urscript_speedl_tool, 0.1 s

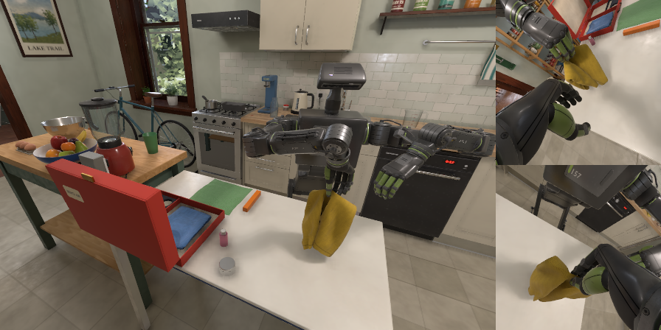R 277 409 618, -5 99 -13, 59 14 79, 0, tips 15 36 125, 22 51 126, 5 49 126, -13 47 122, -28 49 109. L 479 417 640, 0 100 0, 95 0 31, 46, tips 15 -16 124, 21 -77 125, 4 -78 125, -13 -78 122, -28 -80 109. Base. Camera 1469, 0 45 89, 100 -1 0

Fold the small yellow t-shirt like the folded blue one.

speedl(in_tool([-0.003, -0.007, -0.007, -0.09, -0.06, 0.63]), a=5) # right
rq_move(255) # right
set_thumb([0.000, 0.000, 0.000]) # right
set_index([0.000, 0.000, 0.000]) # right
set_middle([0.000, 0.000, 0.000]) # right
set_ring([0.000, 0.000, 0.000]) # right
set_little([0.000, 0.000, 0.000]) # right
speedl(in_tool([0.000, 0.000, 0.000, 0.00, 0.00, 0.00]), a=5) # left
rq_move(133) # left
set_thumb([0.000, 0.000, 0.000]) # left
set_index([0.000, 0.000, 0.000]) # left
set_middle([0.000, 0.000, 0.000]) # left
set_ring([0.000, 0.000, 0.000]) # left
set_little([0.000, 0.000, 0.000]) # left
set_base([0.000, 0.000, 0.00])
